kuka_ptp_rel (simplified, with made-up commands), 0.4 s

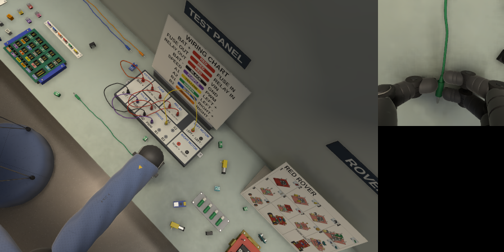R joints 86 66 -104 90 -72 -2 101, 716 -606 2, 0 0 -100, 98 22 0, 7, tips 0 -16 159, 15 13 160, -15 13 160. Torso joints 724. Base. Camera 619 -747 1277, 28 17 -94, 83 -53 15

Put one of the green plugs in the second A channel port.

PTP_REL {A1 0.00, A2 -0.02, A3 -0.02, A4 -0.05, A5 0.01, A6 0.02, A7 -0.02}
GRIP(0.4)
SET_thumb({thumb_x 0.0, thumb_y 2.0, thumb_z -1.3})
SET_index({index_x 0.0, index_y -2.1, index_z -0.8})
SET_middle({middle_x 0.0, middle_y -1.5, middle_z -0.7})
